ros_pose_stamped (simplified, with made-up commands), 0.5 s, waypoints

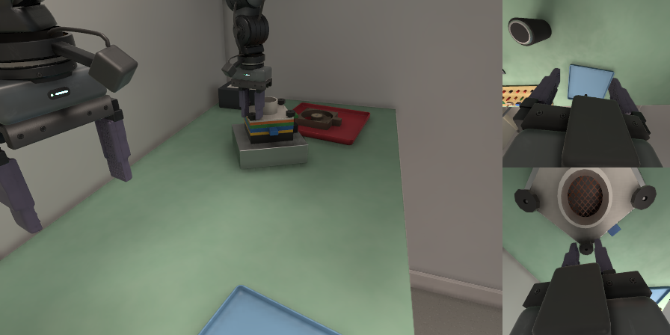R 389 -169 152, 0 0 -100, -99 -11 0, 32. L 251 390 269, 0 0 -100, 0 -100 0, 94. Base. Camera -56 527 453, 47 -73 -50, -84 -54 -2
right_pose: {position: {x: 0.3890, y: -0.1688, z: 0.1516}, orientation: {x: -0.744, y: 0.668, z: 0.000, w: 0.001}}
right_gripper: {position: 0.0317}
left_pose: {position: {x: 0.2513, y: 0.3899, z: 0.2691}, orientation: {x: -1.000, y: 0.000, z: 0.000, w: 0.001}}
left_gripper: {position: 0.0940}
base: {forward: 0.0000, left: 0.0000, turn_left: 0.000}

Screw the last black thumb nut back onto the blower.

right_pose: {position: {x: 0.3888, y: -0.1692, z: 0.1503}, orientation: {x: -0.743, y: 0.669, z: -0.001, w: 0.000}}
right_gripper: {position: 0.0177}
left_pose: {position: {x: 0.2513, y: 0.3898, z: 0.2688}, orientation: {x: -1.000, y: 0.000, z: 0.000, w: 0.000}}
base: {forward: -0.0002, left: 0.0002, turn_left: 0.000}
